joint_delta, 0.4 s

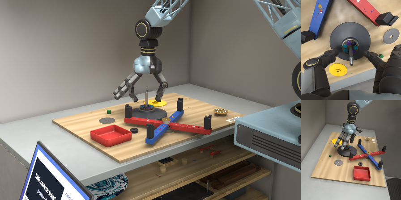R joints -5 37 7 98 -3 44 -50, 740 128 95, 1 3 -100, 46 88 3, 72, tips 0 -49 176, 30 123 158, 0 46 178, -30 124 158. Torso joints 533. Camera -524 1038 559, 77 -57 -29, -59 -81 0

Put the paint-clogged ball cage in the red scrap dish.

R499523498506497471502488t500506500i500501499m500493500r500501499
